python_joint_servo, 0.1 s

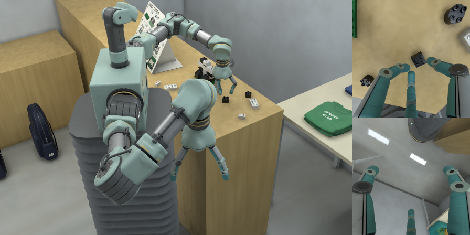R joints 170 81 -131 117 -136 164 117, 278 -442 1291, 0 0 -100, 89 46 0, 142, tips 0 -82 147, 71 41 147, -71 41 147. L joints 90 66 -102 109 -122 94 5, 437 373 1006, 0 0 -100, 98 -18 0, 29, tips 0 46 146, 10 -6 147, -10 -5 146. Torso joints 482. Base. Camera 239 -1233 2048, -2 80 -59, 100 -2 -5
right.servo_j([2.965, 1.409, -2.285, 2.049, -2.370, 2.870, 2.049])
right.gripper.move(0.142)
right.move_thumb(0.000, -0.082, 0.147)
right.move_index(0.071, 0.041, 0.147)
right.move_middle(-0.071, 0.041, 0.147)
left.servo_j([1.571, 1.153, -1.781, 1.904, -2.138, 1.642, 0.086])
left.gripper.move(0.029)
left.move_thumb(0.000, 0.046, 0.146)
left.move_index(0.010, -0.006, 0.147)
left.move_middle(-0.010, -0.005, 0.146)
torso.move(0.482)
base.move(0.000, 0.000, 0.000)

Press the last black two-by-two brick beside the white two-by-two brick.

right.servo_j([2.967, 1.410, -2.286, 2.050, -2.371, 2.872, 2.049])
left.servo_j([1.555, 1.140, -1.781, 1.900, -2.140, 1.624, 0.085])
left.gripper.move(0.030)
left.move_thumb(0.000, 0.045, 0.146)
left.move_middle(-0.010, -0.005, 0.147)
